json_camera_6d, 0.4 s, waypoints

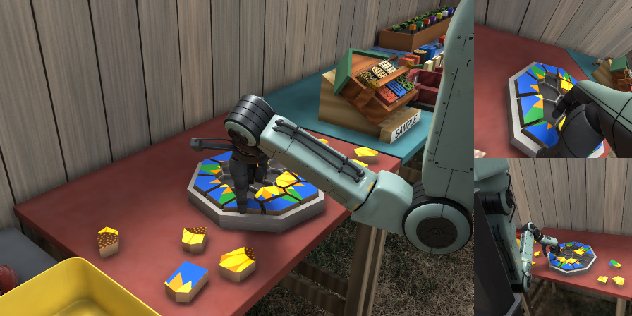R 15 81 992, 0 89 46, 11 -46 88, 42, tips 19 14 149, 20 96 150, 8 53 83, -13 49 74. Base. Camera 606, 0 -88 -47
{"arm": {"position": [0.015, 0.081, 0.992], "rotation": [-0.994, -0.050, 0.095, 0.107, -0.461, 0.881], "gripper": 0.042, "thumb": [0.019, 0.014, 0.149], "index": [0.020, 0.096, 0.150], "middle": [0.008, 0.053, 0.083], "ring": [-0.013, 0.049, 0.074]}, "base": [0.000, 0.000, 0.000]}

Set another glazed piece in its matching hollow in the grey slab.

{"arm": {"position": [-0.019, 0.083, 0.968], "rotation": [-0.994, 0.056, -0.096, -0.111, -0.465, 0.878], "gripper": 0.047, "thumb": [0.019, 0.011, 0.149], "index": [0.019, 0.102, 0.150], "middle": [0.008, 0.052, 0.089], "ring": [-0.013, 0.048, 0.080]}, "base": [0.000, 0.000, 0.000]}
